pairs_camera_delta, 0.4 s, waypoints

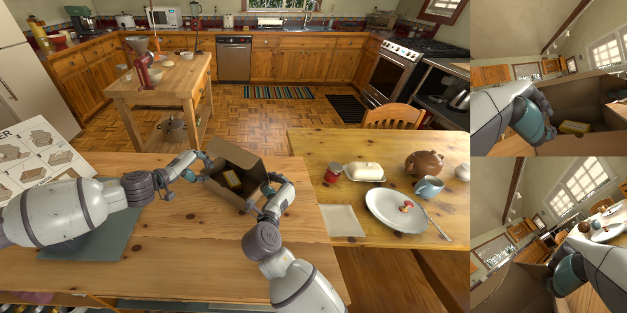R 124 77 712, -22 -41 88, 95 -31 9, 0, tips 24 46 153, 30 64 154, 6 68 156. L -107 55 744, 56 32 76, -24 94 -23, 24, tips 21 -36 153, 30 -80 154, 6 -80 155. Base. Head 9 41. Camera 648, 0 -75 -66

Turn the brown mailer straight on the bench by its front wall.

R: position x=-3 y=+6 z=+6 rotation rx=-0.8 ry=-0.4 rz=-0.1 thumb thumb_x=-1 thumb_y=+13 thumb_z=-4 index index_x=+0 index_y=-8 index_z=-3 middle middle_x=+0 middle_y=-10 middle_z=-4 | L: position x=+7 y=+10 z=+10 rotation rx=-1.0 ry=-1.0 rz=+14.6 grip=+1 thumb thumb_x=-1 thumb_y=+0 thumb_z=+0 | base forward=+0 left=+0 turn_left=+0.0
